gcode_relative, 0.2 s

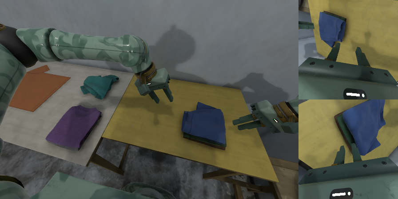R 461 -304 856, 0 50 -87, 31 82 47, 22. L 461 19 938, 0 -50 -87, 7 86 -50, 50. Base. Camera 186 16 1265, 62 14 -77, 21 -98 0

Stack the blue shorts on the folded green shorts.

T1 G91 G1 X0.4 Y-2.3 Z2.5 A-0.4 B0.1 C-0.3 S21.9
